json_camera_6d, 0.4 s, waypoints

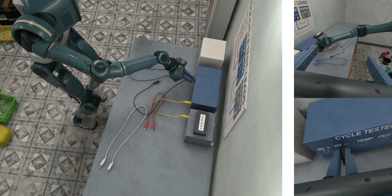R 225 -97 1384, 76 46 45, -23 85 -47, 11. L -73 -584 1304, 4 96 -28, -98 10 18, 110. Base. Camera 2043, -1 -48 -88
{"right": {"position": [0.225, -0.097, 1.384], "rotation": [0.605, -0.254, -0.754, -0.234, 0.849, -0.473], "gripper": 0.011}, "left": {"position": [-0.073, -0.584, 1.304], "rotation": [-0.203, -0.266, -0.942, -0.978, 0.099, 0.183], "gripper": 0.110}, "base": [0.000, 0.000, 0.000]}

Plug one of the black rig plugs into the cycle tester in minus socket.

{"right": {"position": [0.224, -0.097, 1.383], "rotation": [0.605, -0.254, -0.754, -0.234, 0.849, -0.474], "gripper": 0.025}, "left": {"position": [-0.073, -0.585, 1.304], "rotation": [-0.203, -0.266, -0.942, -0.978, 0.099, 0.183], "gripper": 0.110}, "base": [0.000, 0.000, 0.000]}
